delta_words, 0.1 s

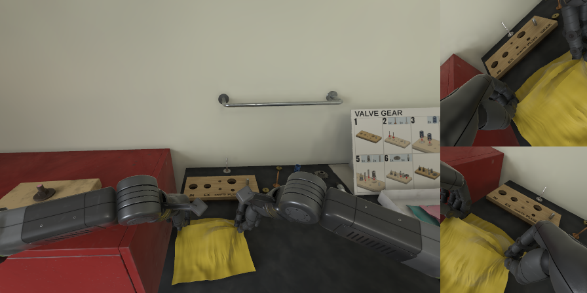R 45 437 363, -33 94 -7, -19 0 98, 0, tips 18 40 123, 23 54 127, 7 51 125, -13 47 121, -28 49 109. L -108 444 365, 5 100 -1, -15 0 -99, 0, tips 18 -62 115, 20 -69 125, 5 -49 120, -12 -59 121, -28 -60 109. Base. Head 9 20. Camera 504, -1 48 88, 100 2 0

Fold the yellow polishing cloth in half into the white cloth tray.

R left 2 up 22 near 2 cw 2 tipright 2t504538477i494468483m498488493r500500500l500500500 L left 2 up 24 away 2 cw 6 tipright 1t503483487i499525491m500501499r500500500l500500500 B500500500
